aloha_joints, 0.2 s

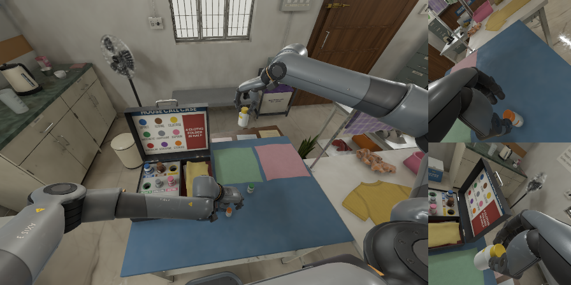R joints 62 80 -52 107 95 -58 0, 613 -235 407, 0 0 -100, 75 66 0, 19, tips 17 28 123, 25 64 124, 6 63 124, -14 43 57. L joints 58 28 -97 102 43 -33 21, 379 -138 85, -2 0 -100, -12 99 1, 37, tips 17 -20 123, 26 -73 125, 6 -74 124, -13 -40 66. Torso joints 798. Base. Head -11 46. Camera 129 -16 755, 68 -14 -72, -20 -98 0
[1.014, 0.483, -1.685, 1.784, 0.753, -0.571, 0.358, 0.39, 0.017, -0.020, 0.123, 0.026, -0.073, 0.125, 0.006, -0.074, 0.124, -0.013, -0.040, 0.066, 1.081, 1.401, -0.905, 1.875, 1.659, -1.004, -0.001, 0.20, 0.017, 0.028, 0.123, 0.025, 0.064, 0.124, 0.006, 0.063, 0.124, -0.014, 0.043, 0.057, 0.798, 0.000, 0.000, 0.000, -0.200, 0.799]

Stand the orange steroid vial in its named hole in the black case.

[1.005, 0.475, -1.689, 1.763, 0.751, -0.560, 0.350, 0.39, 0.017, -0.020, 0.123, 0.025, -0.073, 0.125, 0.006, -0.074, 0.124, -0.013, -0.041, 0.065, 1.081, 1.402, -0.904, 1.875, 1.659, -1.004, -0.001, 0.05, 0.019, 0.043, 0.119, 0.025, 0.056, 0.122, 0.006, 0.056, 0.121, -0.013, 0.043, 0.056, 0.798, 0.000, 0.000, 0.000, -0.200, 0.799]
